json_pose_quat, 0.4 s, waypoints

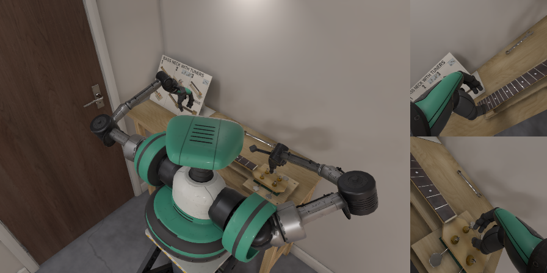R 465 -39 956, -1 0 -100, 93 36 -1, 17, tips 14 31 124, 24 63 125, 6 63 125, -10 40 63, -22 39 58. L 417 463 1080, -1 0 -100, -100 1 1, 33, tips 15 -23 124, 23 -71 125, 6 -71 125, -10 -40 66, -21 -39 60. Base. Camera -370 -400 1890, 56 51 -65, 68 -73 0
{"right": {"position": [0.465, -0.039, 0.956], "rotation": [0.002, -0.564, -0.826, 0.002], "gripper": 0.017, "thumb": [0.014, 0.031, 0.124], "index": [0.024, 0.063, 0.125], "middle": [0.006, 0.063, 0.125], "ring": [-0.010, 0.040, 0.063], "little": [-0.022, 0.039, 0.058]}, "left": {"position": [0.417, 0.463, 1.080], "rotation": [0.003, 0.704, -0.710, -0.004], "gripper": 0.033, "thumb": [0.015, -0.023, 0.124], "index": [0.023, -0.071, 0.125], "middle": [0.006, -0.071, 0.125], "ring": [-0.010, -0.040, 0.066], "little": [-0.021, -0.039, 0.060]}, "base": [0.000, 0.000, 0.000]}

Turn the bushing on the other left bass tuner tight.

{"right": {"position": [0.469, -0.052, 0.956], "rotation": [0.001, -0.295, -0.955, -0.005], "gripper": 0.018, "ring": [-0.010, 0.040, 0.065], "little": [-0.022, 0.039, 0.060]}, "left": {"thumb": [0.015, -0.022, 0.124], "index": [0.024, -0.071, 0.125]}}
